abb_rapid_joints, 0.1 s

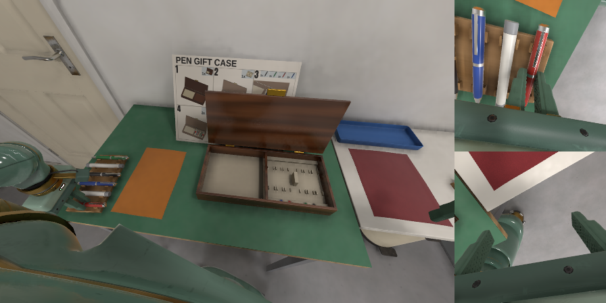R joints 136 73 -132 114 -113 96 -172, 428 -387 153, 0 0 -100, 0 -100 0, 110. L joints 100 131 -119 134 94 -84 -38, 162 490 27, -1 0 -100, -93 -37 1, 12. Torso joints 279. Base. Head 23 52. Camera 159 29 507, 57 24 -79, 39 -92 0
T_ROB_R: MoveAbsJ [136.3,73.0,-131.8,114.1,-112.5,95.8,-172.1], vmax, fine, tool0;
T_ROB_R: g_MoveTo 110.0;
T_ROB_L: MoveAbsJ [100.4,131.4,-118.6,133.9,93.6,-83.8,-38.2], vmax, fine, tool0;
T_ROB_L: g_MoveTo 12.2;
Set_torso [279.4];
Set_base [0.0,0.0,0.0];
Set_head [22.9,52.0];

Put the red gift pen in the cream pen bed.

T_ROB_L: MoveAbsJ [98.1,132.1,-113.8,135.7,97.0,-85.4,-37.3], vmax, fine, tool0;
T_ROB_L: g_MoveTo 8.3;
